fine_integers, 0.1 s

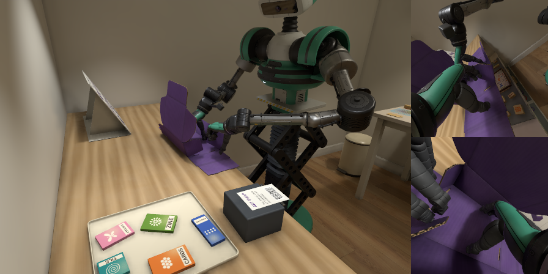R 460 -63 15, 2 0 -100, 100 5 2, 96, tips 15 -9 123, 21 105 125, 4 107 125, -12 107 121, -28 103 103. L 413 77 42, 15 -29 -94, -1 95 -30, 68, tips 15 -6 124, 24 -88 126, 6 -89 125, -10 -40 66, -22 -39 60. Base. Camera 857 893 475, -40 -83 -39, -90 43 1
45983,-6290,1531,21512,22701,271,9600,1548,-920,12289,2130,10450,12464,399,10653,12488,-1250,10679,12125,-2793,10331,10282,41251,7665,4171,-557,29586,-4493,6765,1501,-578,12409,2358,-8832,12553,646,-8854,12511,-1001,-3980,6578,-2160,-3932,5985,0,0,0

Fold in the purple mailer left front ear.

45884,-6286,681,21583,22883,-4,9600,1544,-719,12333,2134,10619,12390,499,10645,12527,-1243,10652,12165,-2817,10453,10181,41698,9543,4478,-449,29372,-4069,6783,1508,-551,12461,2373,-8860,12553,565,-8819,12549,-1005,-3990,6552,-2095,-3931,5968,0,-1,1
